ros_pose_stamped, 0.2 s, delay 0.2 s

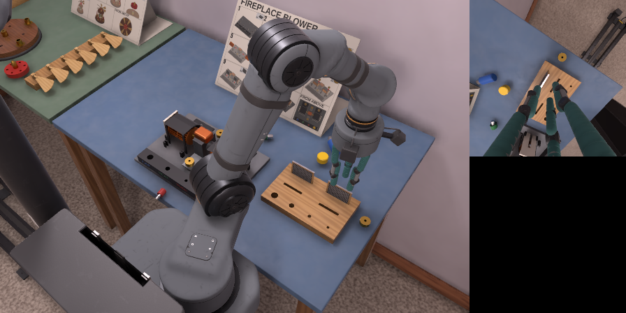R 485 -82 120, -1 1 -100, -27 -96 0, 31. Base. Camera -145 -286 940, 49 43 -76, 63 -78 -3
pose: {position: {x: 0.4846, y: -0.0817, z: 0.1196}, orientation: {x: -0.990, y: 0.139, z: 0.004, w: 0.003}}
gripper: {position: 0.0307}
base: {forward: 0.0000, left: 0.0000, turn_left: 0.000}

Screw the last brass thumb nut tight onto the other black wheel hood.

pose: {position: {x: 0.4850, y: -0.0809, z: 0.1193}, orientation: {x: -0.990, y: 0.139, z: 0.005, w: 0.002}}
base: {forward: -0.0002, left: -0.0751, turn_left: 0.000}
